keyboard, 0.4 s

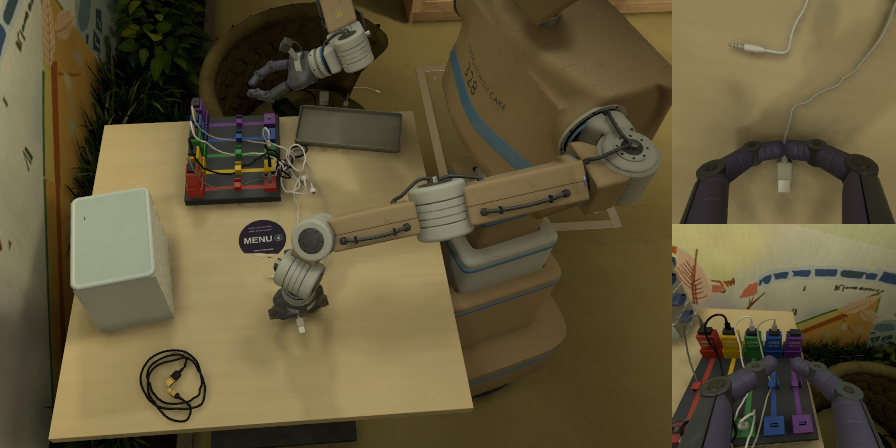R -162 943 1014, -88 46 5, 2 -6 100, 12, tips 0 -15 146, 0 14 146. L -62 1125 569, -6 98 19, 96 0 28, 0, tips 0 7 129, 0 -6 130. Base. Camera 1124, 1 82 57, 100 -1 0

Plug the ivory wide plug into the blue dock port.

L> d15 r13 w5 e2 index 0 1 -1
